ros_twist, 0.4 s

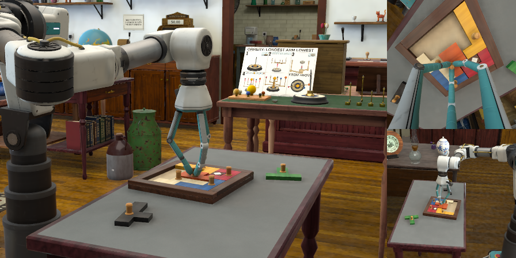R 528 -110 840, 1 2 -100, 98 21 1, 6, tips 0 -8 199, 9 5 199, -8 5 199. Base. Camera 873 -1248 1166, -29 94 -19, 96 29 0

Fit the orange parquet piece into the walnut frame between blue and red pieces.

twist: {linear: {x: 0.001, y: 0.000, z: -0.004}, angular: {x: 0.00, y: 0.00, z: 0.00}}
gripper: {position: 0.008}
thumb: {thumb_x: 0.000, thumb_y: -0.002, thumb_z: 0.003}
index: {index_x: 0.004, index_y: 0.004, index_z: 0.003}
middle: {middle_x: -0.002, middle_y: 0.000, middle_z: 0.002}
cmd_vel: {linear: {x: 0.000, y: 0.000}, angular: {z: 0.000}}
